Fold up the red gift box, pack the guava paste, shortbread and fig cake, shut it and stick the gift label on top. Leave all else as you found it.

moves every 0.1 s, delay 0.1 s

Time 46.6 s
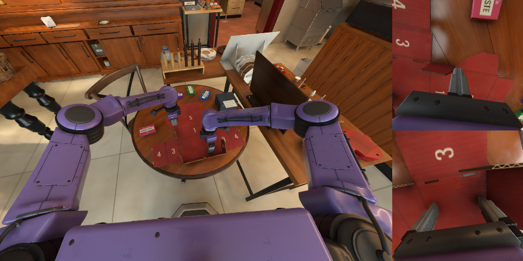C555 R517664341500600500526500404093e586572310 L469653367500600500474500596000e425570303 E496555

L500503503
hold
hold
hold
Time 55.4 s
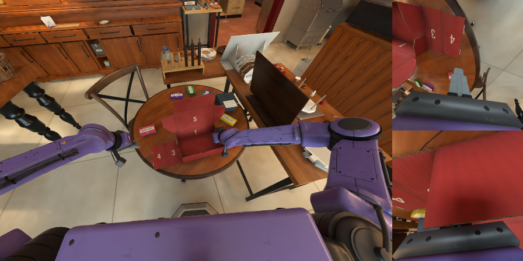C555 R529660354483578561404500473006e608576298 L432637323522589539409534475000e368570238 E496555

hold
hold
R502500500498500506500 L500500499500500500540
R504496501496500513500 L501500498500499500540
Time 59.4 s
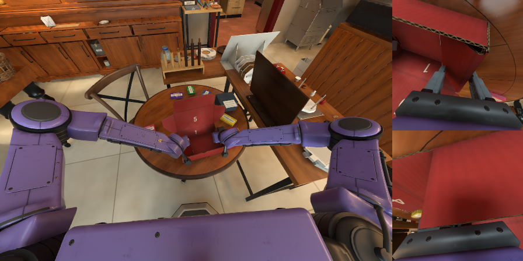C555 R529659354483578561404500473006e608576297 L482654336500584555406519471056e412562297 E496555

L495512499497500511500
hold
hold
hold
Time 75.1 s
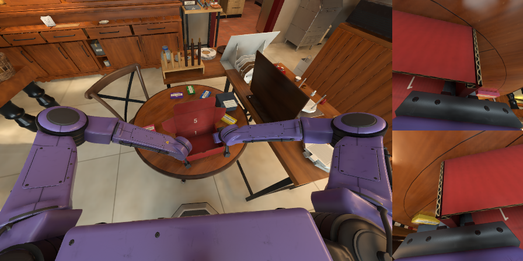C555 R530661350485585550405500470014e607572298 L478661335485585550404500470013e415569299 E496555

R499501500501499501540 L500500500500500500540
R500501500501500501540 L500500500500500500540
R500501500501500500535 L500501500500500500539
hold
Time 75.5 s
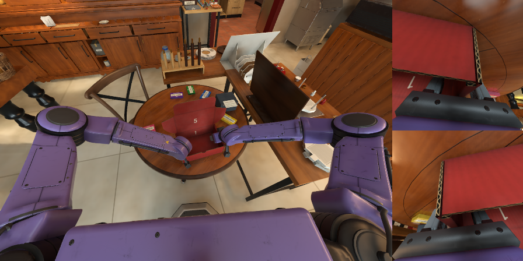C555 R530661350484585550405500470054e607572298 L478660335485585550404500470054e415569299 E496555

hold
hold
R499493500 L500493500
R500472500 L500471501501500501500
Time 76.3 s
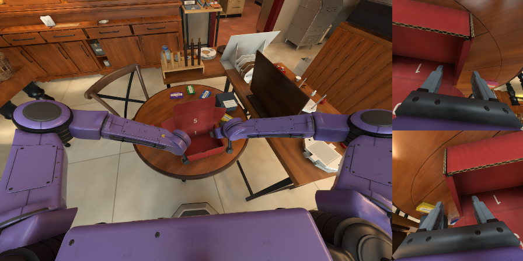C555 R531647350484585550405500470066e610566295 L476647335485585550404499474066e412562297 E496555

R546463458482502495500e536486456 L449479505487533506500
R556471448478503494500e541495447 L440490506485539507500
R561474443476503494500 L438494508485542507500
R562475441476503494500 L439497511484543508500e455511457
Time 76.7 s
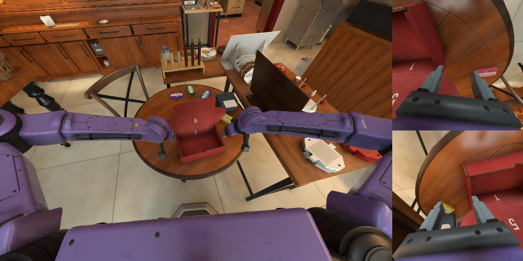C555 R548634336491594532404500473066e624561278 L459640337497592540401491512066e390559281 E496555

R562476440475503494500 L442498517484543508500
R562476440475503493500 L447500525484544508500
R555478447477502494500 L452501533484544508500
R538485463 L457502541484544508500e511508515
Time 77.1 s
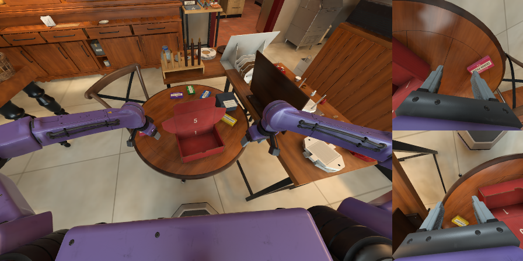C555 R567626318498600509403500477066e633567260 L442639343503597523418489556066e383561274 E496555

L461503548484544508500e522511527
R508497492495500498500 L464503553484544508500
L469504549486539506500
L480503534490527504500
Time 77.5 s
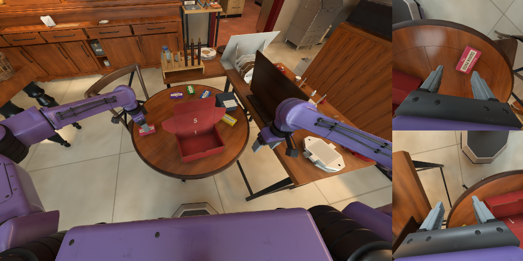C555 R572624313500600501403500477066e634569256 L430640358502600504452497588066e391564284 E496555

L490501518
hold
hold
hold
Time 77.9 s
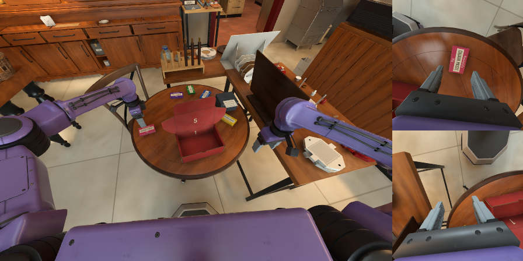C555 R572624313500600500403500477066e634569257 L427640363500600500463501593066e395566288 E496555

hold
L499516501500501500508
L498530501500502500500
L497543501
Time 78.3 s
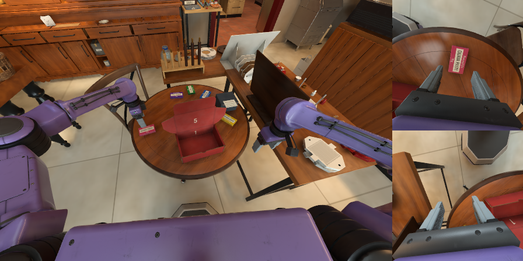C555 R572624313500600500403500477066e634569257 L427644363500600500464500593074e396567288 E496555

Re500499500 L496547501500502500500e505524504
L497545501
L498541500
L500532500
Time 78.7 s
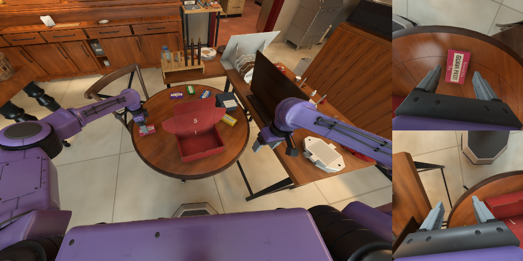C555 R572624313500600500403500477066e634569256 L426658363500600499466501594074e398574290 E496555

L500523500
L500513500
hold
hold
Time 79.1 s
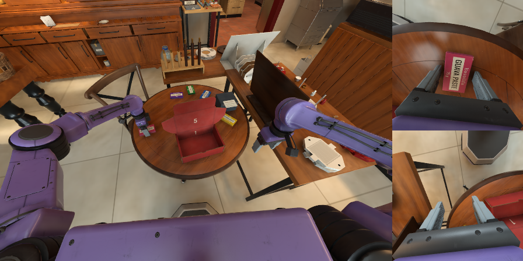C555 R572624313500600500403500477066e634569256 L426663363500600499466501594074e399577290 E496555

hold
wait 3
L500499498
hold
hold
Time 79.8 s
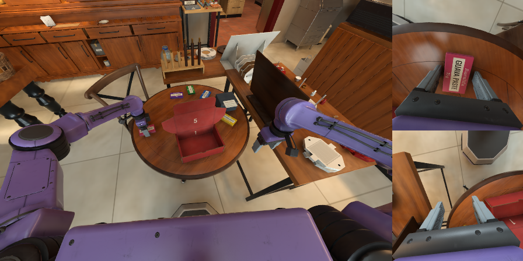C555 R572624313500600500403500477066e634569256 L426664363500600500466500594074e399577290 E496555

L500499499
hold
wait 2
L500500500500500500477
hold
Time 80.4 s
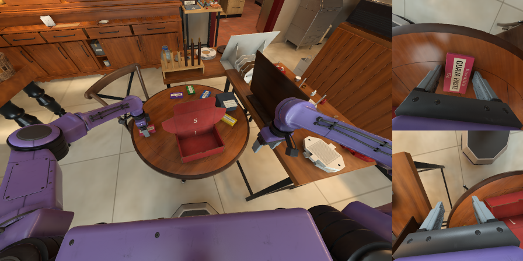C555 R572624313500600500403500477066e634569256 L426663363500600500466500594072e399577290 E496555

hold
hold
L500495500
L500479500
L500460500e491482494
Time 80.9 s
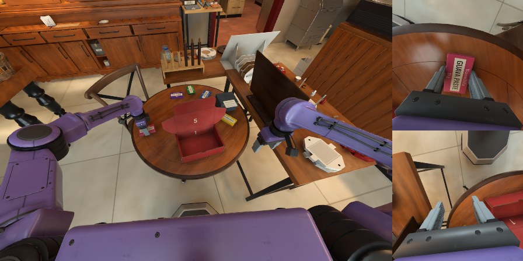C555 R572624313500600500403500477066e634569256 L426663362500600499466501594054e398576290 E496555

L501441499e489474492
L505435492500497500500e486469488
L515446475500490500500e481469482
L525463456500482500500e478474479
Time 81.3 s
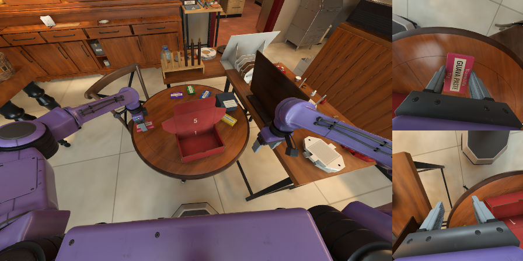C555 R572624313500600500403500477066e634569256 L426649362500600500465500594054e396570288 E496555

L534480439500475500500e476478475
L540490429500470500500e479480476
L543495425499468500500e484480479
L545497426499467500500e490482485
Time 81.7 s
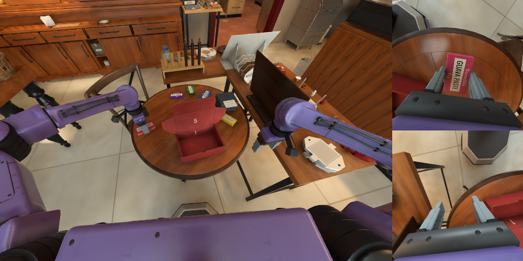C555 R572624313500600500403500477066e634569256 L435640347500600501446499584054e389562281 E496555

L549498434499467500500e501483496
L553498445499467500500e510483506
L559499461499467499500
L564501477499467499500
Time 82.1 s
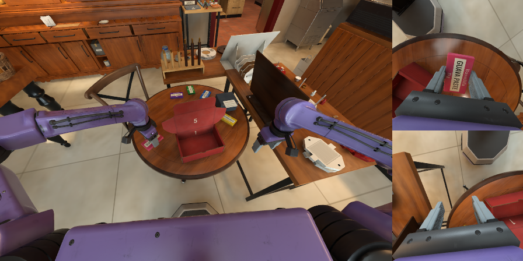C555 R572624313500600500403500477066e634569257 L452639325499600501418499557054e389555280 E496555

L571501495499468499500e553484538
L576502509499468500500e565488541
L580502519500468500500e573493540
L583502524500467499500e579499536
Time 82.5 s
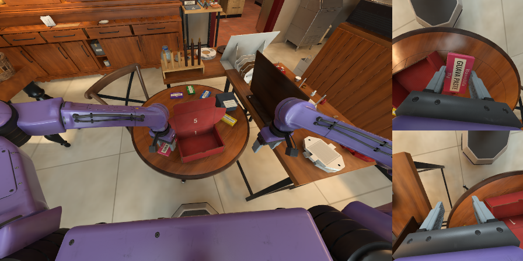C555 R572624313500600500403501477066e634569257 L470639323499600500405499530053e401551288 E496555

L585502526500467499500e582502529
L585502527501467499500e584505522
L585502528501468499500e584510515
L578502525501471499500e578514509
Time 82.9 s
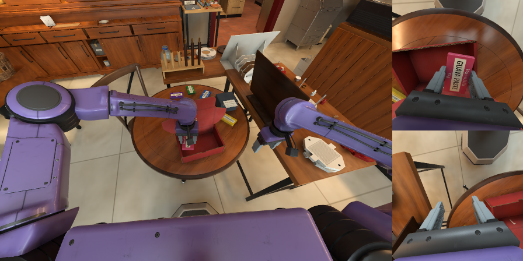C555 R572624313500600500403501477066e634569256 L495640331499600499400499496053e426551299 E496555

L556501518501479499500
L532500509
L513500504
hold
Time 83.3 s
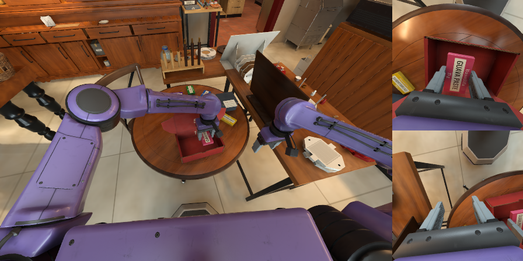C555 R572624313500600500403500477066e633569256 L514640337499600500405499470053e446555301 E496555

hold
L501500501500500499500
hold
L500499500
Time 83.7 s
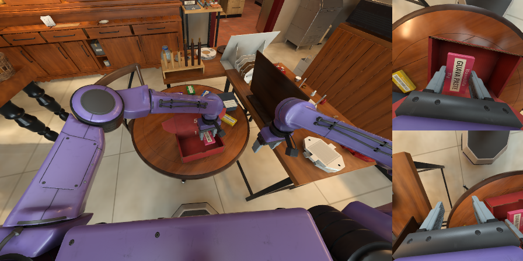C555 R572624313500600500403500477066e634569256 L515640338500600500405500469053e446555301 E496555

L499505499
L499521499
L500539499
L501552499e509529504
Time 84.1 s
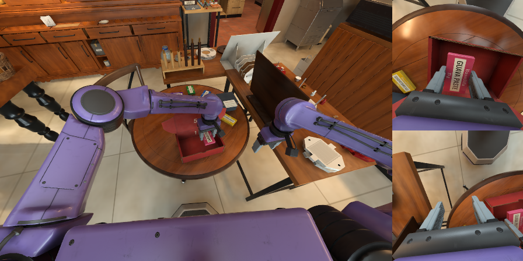C555 R572624313500600500403500477066e634569257 L515642338500600500405500469053e447556301 E496555

L501554499e509533504
R500500500 L500546499
L500533499
L500519499501501500500
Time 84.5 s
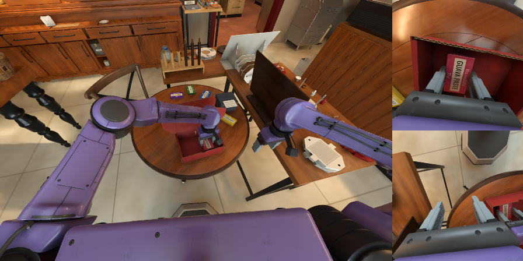C555 R572624313500600500403500477066e634569256 L515658337500600499405500469053e449565302 E496555

L500509499
hold
L500501500500500500500
hold
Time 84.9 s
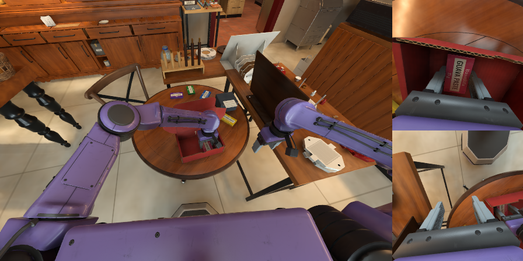C555 R572624313500600500403500477066e634569256 L515663337500600500405500470053e450568302 E496555

hold
hold
L500500500500500500512
hold
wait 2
